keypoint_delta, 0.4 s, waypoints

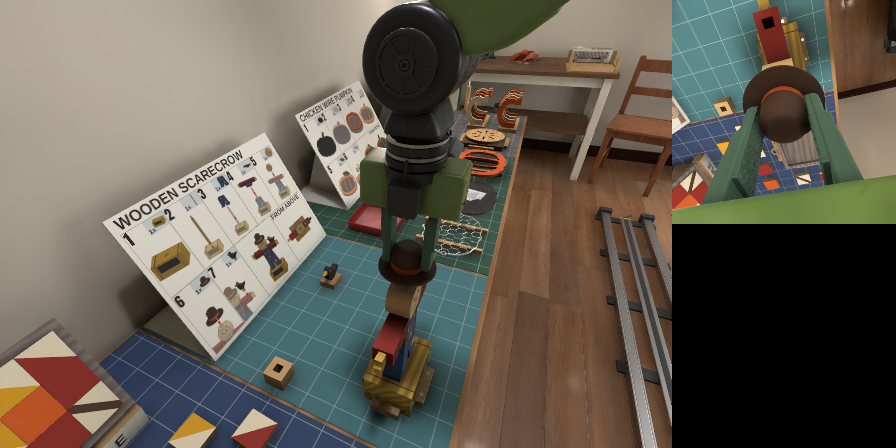R 77 300 353, 0 100 0, 89 0 -45, 38. Camera 555, -3 56 83, 100 5 0

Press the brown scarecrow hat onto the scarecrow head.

R500505500508500496491501505
